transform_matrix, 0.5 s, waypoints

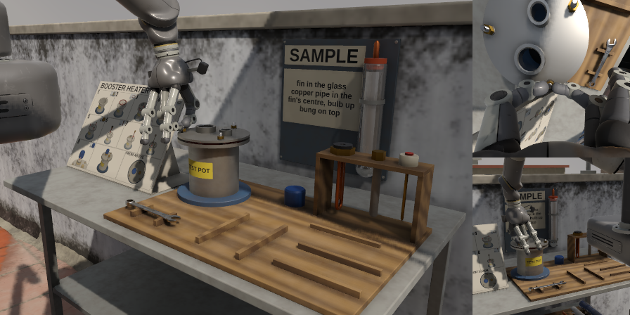R 591 281 182, 11 -14 -98, -94 -32 -6, 5, tips 0 -17 159, 30 109 169, 0 12 160, -30 109 168. Base. Camera -30 -565 385, 67 70 -26, 72 -69 0
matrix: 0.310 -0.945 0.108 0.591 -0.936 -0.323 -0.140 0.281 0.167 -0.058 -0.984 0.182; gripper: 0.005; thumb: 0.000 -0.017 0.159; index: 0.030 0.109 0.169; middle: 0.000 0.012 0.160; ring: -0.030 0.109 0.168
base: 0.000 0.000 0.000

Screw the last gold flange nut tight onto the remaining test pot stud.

matrix: 0.785 -0.608 0.122 0.591 -0.585 -0.791 -0.179 0.281 0.206 0.069 -0.976 0.180; gripper: 0.013; thumb: 0.000 -0.021 0.159; index: 0.030 0.109 0.168; middle: 0.000 0.016 0.160; ring: -0.030 0.111 0.168
